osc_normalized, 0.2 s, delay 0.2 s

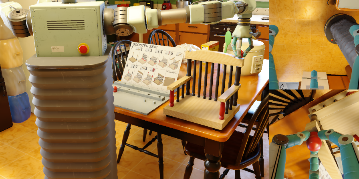R 221 -793 332, 0 0 -100, 0 100 0, 19, tips 0 -18 145, 15 8 145, -15 9 145. L 511 253 464, 0 0 -100, 0 -100 0, 142, tips 0 82 147, 71 -41 147, -71 -41 147. Base. Camera -1219 -295 712, 93 2 -36, 2 -100 -2

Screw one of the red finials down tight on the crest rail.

[-0.003, -0.001, -0.002, -0.002, 0.001, -0.690, 0.94, 0.000, 0.000, 0.000, 0.000, 0.000, 0.000, 0.000, 0.000, 0.000, 0.000, 0.000, 0.000, 0.000, 0.000, 0.000, -1.00, 0.000, 0.000, 0.000, 0.000, 0.000, 0.000, 0.000, 0.000, 0.000, 0.000, 0.000, 0.000]
